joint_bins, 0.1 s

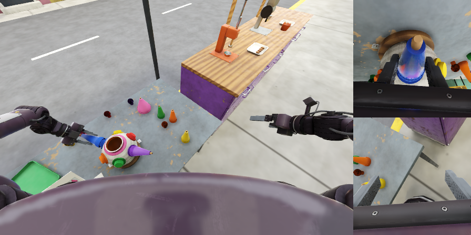R joints 73 115 -89 127 -38 6 115, 398 -399 1090, 54 26 -80, -10 -92 -37, 110. L joints 74 72 -114 61 -57 48 147, 384 489 916, 0 -57 -82, 91 -34 24, 44. Torso joints 863. Base. Head 0 57. Camera 123 2 1560, 54 0 -84, 0 -100 0

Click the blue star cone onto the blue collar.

128 128 128 128 128 128 128 255 127 130 130 133 130 125 131 93 128 128 128 128 128 128
